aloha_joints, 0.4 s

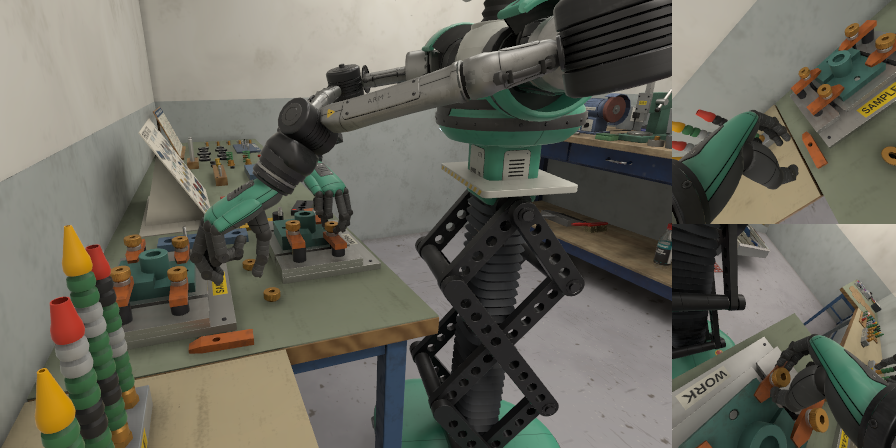R joints 85 23 -101 92 117 -58 -70, 355 56 85, 0 0 -100, -59 80 -1, 33, tips 15 23 124, 24 71 125, 6 70 125, -10 41 66, -21 39 60. L joints 105 77 -119 110 55 -50 59, 502 360 129, 1 0 -100, -98 -18 -1, 38, tips 15 -20 124, 24 -73 125, 6 -73 125, -10 -40 66, -22 -39 59. Torso joints 344. Base. Camera 389 890 381, -5 -94 -33, -100 5 -1
[1.835, 1.342, -2.069, 1.913, 0.954, -0.865, 1.024, 0.40, 0.015, -0.020, 0.124, 0.024, -0.073, 0.125, 0.006, -0.073, 0.125, -0.010, -0.040, 0.066, -0.022, -0.039, 0.059, 1.475, 0.402, -1.770, 1.612, 2.049, -1.020, -1.215, 0.34, 0.015, 0.023, 0.124, 0.024, 0.071, 0.125, 0.006, 0.070, 0.125, -0.010, 0.041, 0.066, -0.021, 0.039, 0.060, 0.344, 0.000, 0.000, 0.000]

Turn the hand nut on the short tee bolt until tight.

[1.839, 1.345, -2.067, 1.916, 0.957, -0.868, 1.020, 0.40, 0.015, -0.020, 0.124, 0.024, -0.073, 0.125, 0.006, -0.074, 0.125, -0.010, -0.040, 0.067, -0.021, -0.039, 0.059, 1.465, 0.093, -1.756, 1.255, 2.097, -1.570, -1.966, 0.34, 0.015, 0.023, 0.124, 0.024, 0.071, 0.125, 0.006, 0.070, 0.125, -0.010, 0.041, 0.065, -0.021, 0.039, 0.059, 0.343, 0.000, 0.000, 0.000]
